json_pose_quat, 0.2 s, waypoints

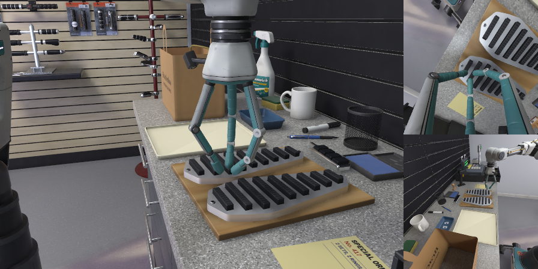R 548 -328 87, 0 0 -100, 98 20 0, 14, tips 0 -15 199, 12 6 199, -12 5 199. Base. Camera 432 -833 323, 13 93 -33, 99 -14 -1
{"arm": {"position": [0.548, -0.328, 0.087], "rotation": [0.001, -0.632, -0.775, 0.000], "gripper": 0.014, "thumb": [0.000, -0.015, 0.199], "index": [0.012, 0.006, 0.199], "middle": [-0.012, 0.005, 0.199]}, "base": [0.000, 0.000, 0.000]}

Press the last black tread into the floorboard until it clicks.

{"arm": {"position": [0.574, -0.305, 0.122], "rotation": [0.002, -0.629, -0.778, 0.001], "gripper": 0.044, "thumb": [0.000, -0.031, 0.200], "index": [0.026, 0.015, 0.200], "middle": [-0.027, 0.015, 0.200]}}
